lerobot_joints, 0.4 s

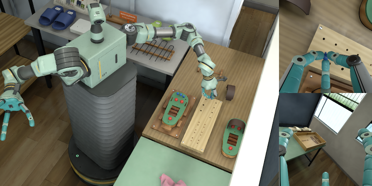R joints 145 15 64 137 69 135 94, 205 -621 1342, 77 -63 -7, -64 -77 -1, 142, tips 0 -82 147, 71 41 147, -71 41 147. L joints 77 60 -85 98 -140 91 -6, 551 400 904, 29 11 -95, 91 -34 23, 9, tips 0 12 146, 10 -6 146, -11 -6 146. Torso joints 376. Base. Camera 964 -829 2268, -41 52 -75, 76 65 4
{"right_j1.pos": 145.3, "right_j2.pos": 15.1, "right_j3.pos": 63.5, "right_j4.pos": 137.2, "right_j5.pos": 69.4, "right_j6.pos": 135.3, "right_j7.pos": 94.1, "right_grip.pos": 100, "right_thumb_x.pos": 0.0, "right_thumb_y.pos": -81.8, "right_thumb_z.pos": 146.7, "right_index_x.pos": 70.7, "right_index_y.pos": 40.8, "right_index_z.pos": 146.7, "right_middle_x.pos": -70.7, "right_middle_y.pos": 40.8, "right_middle_z.pos": 146.7, "left_j1.pos": 77.3, "left_j2.pos": 60.2, "left_j3.pos": -84.5, "left_j4.pos": 97.9, "left_j5.pos": -139.9, "left_j6.pos": 91.1, "left_j7.pos": -5.8, "left_grip.pos": 6, "left_thumb_x.pos": 0.0, "left_thumb_y.pos": 12.2, "left_thumb_z.pos": 146.2, "left_index_x.pos": 10.4, "left_index_y.pos": -5.9, "left_index_z.pos": 146.3, "left_middle_x.pos": -11.1, "left_middle_y.pos": -6.1, "left_middle_z.pos": 146.1, "t1.pos": 375.6, "forward.pos": 0.0, "left.pos": 0.0, "turn_left.pos": 0.0}

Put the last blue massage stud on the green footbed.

{"right_j1.pos": 145.0, "right_j2.pos": 14.9, "right_j3.pos": 63.4, "right_j4.pos": 137.1, "right_j5.pos": 69.5, "right_j6.pos": 135.4, "right_j7.pos": 94.6, "right_grip.pos": 100, "right_thumb_x.pos": 0.0, "right_thumb_y.pos": -81.8, "right_thumb_z.pos": 146.7, "right_index_x.pos": 70.7, "right_index_y.pos": 40.8, "right_index_z.pos": 146.8, "right_middle_x.pos": -70.7, "right_middle_y.pos": 40.8, "right_middle_z.pos": 146.8, "left_j1.pos": 77.5, "left_j2.pos": 64.7, "left_j3.pos": -86.7, "left_j4.pos": 121.3, "left_j5.pos": -148.9, "left_j6.pos": 95.3, "left_j7.pos": 11.8, "left_grip.pos": 0, "left_thumb_x.pos": 0.0, "left_thumb_y.pos": 7.4, "left_thumb_z.pos": 143.5, "left_index_x.pos": 4.2, "left_index_y.pos": -1.9, "left_index_z.pos": 143.1, "left_middle_x.pos": -4.6, "left_middle_y.pos": -2.5, "left_middle_z.pos": 142.4, "t1.pos": 373.8, "forward.pos": 0.0, "left.pos": 0.0, "turn_left.pos": 0.0}
